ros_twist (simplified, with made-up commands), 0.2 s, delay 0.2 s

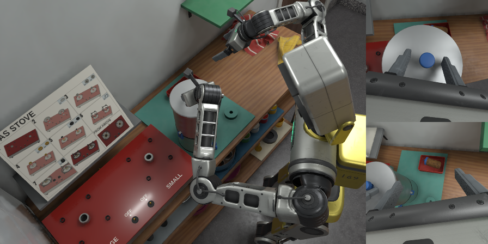R 398 -329 378, 66 -10 -75, -15 -99 0, 110. L 467 -138 318, 44 -51 -74, -76 -65 0, 65. Base. Camera 226 563 1276, 21 -50 -84, -96 -26 -9

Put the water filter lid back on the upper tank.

right_twist: {linear: {x: 0.000, y: 0.000, z: 0.000}, angular: {x: 0.00, y: 0.00, z: 0.00}}
right_gripper: {position: 0.110}
left_twist: {linear: {x: -0.043, y: 0.076, z: 0.140}, angular: {x: 0.00, y: 0.00, z: 0.00}}
left_gripper: {position: 0.096}
cmd_vel: {linear: {x: 0.000, y: 0.000}, angular: {z: 0.00}}
